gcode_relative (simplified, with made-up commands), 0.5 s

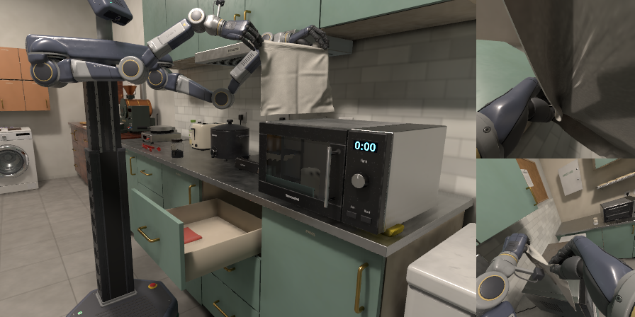R 513 425 1483, 15 86 -49, 99 -9 14, 0, tips 13 43 125, 22 51 126, 4 51 127, -13 47 121, -27 49 109. L 652 626 1465, 68 49 -55, -68 12 -73, 0, tips 12 -44 124, 22 -50 126, 3 -52 127, -13 -47 122, -28 -49 109. Camera 1411 -347 1271, -78 59 -19, 60 80 0

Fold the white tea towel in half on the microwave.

G4 P0
